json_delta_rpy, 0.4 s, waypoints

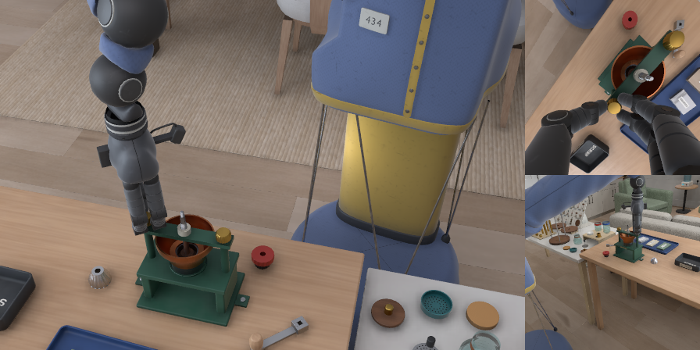R 749 -258 185, 0 0 -100, 68 73 0, 15, tips 0 -19 176, 15 18 178, -15 18 177. Camera 1332 227 925, -68 -31 -67, -41 91 0

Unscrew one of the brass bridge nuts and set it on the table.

{"arm": {"position": {"x": 2.9, "y": -1.0, "z": 0.0}, "rotation": {"roll": 0.1, "pitch": -0.5, "yaw": 44.8}, "grip": 0.00, "thumb": {"thumb_x": 0.0, "thumb_y": 10.0, "thumb_z": -3.1}, "index": {"index_x": 0.0, "index_y": -7.6, "index_z": -2.2}, "middle": {"middle_x": 0.0, "middle_y": -7.8, "middle_z": -2.1}}}
